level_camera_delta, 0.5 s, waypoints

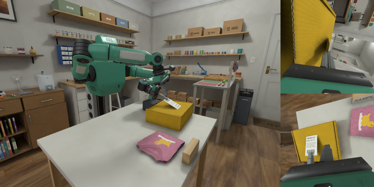R 152 194 764, 33 94 4, -54 22 -81, 0. L 180 268 892, 77 38 -51, 32 -93 -20, 0. Base. Camera 401, 0 25 97, 100 0 0

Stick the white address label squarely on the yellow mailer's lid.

R533515530498498511501 L498508502504500506499 B501500500
